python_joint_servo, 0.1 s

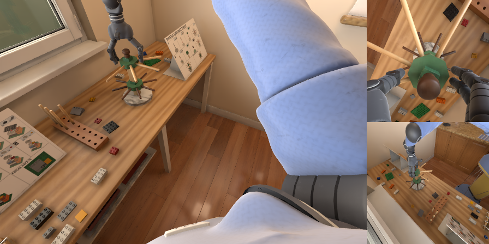R joints 114 10 -126 62 -73 35 73, 978 -93 257, 0 0 -100, 39 92 0, 109, tips 0 -67 177, 15 65 178, -15 65 178. Torso joints 586. Base. Camera 130 -35 688, 59 -26 -76, -40 -91 0
arm.servo_j([1.981, 0.172, -2.195, 1.081, -1.278, 0.603, 1.270])
arm.gripper.move(0.109)
arm.move_thumb(0.000, -0.067, 0.177)
arm.move_index(0.015, 0.065, 0.178)
arm.move_middle(-0.015, 0.065, 0.178)
torso.move(0.586)
base.move(0.000, 0.000, 0.000)

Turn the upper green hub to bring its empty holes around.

arm.servo_j([1.984, 0.172, -2.213, 1.093, -1.251, 0.609, 1.288])
arm.move_thumb(0.000, -0.067, 0.176)
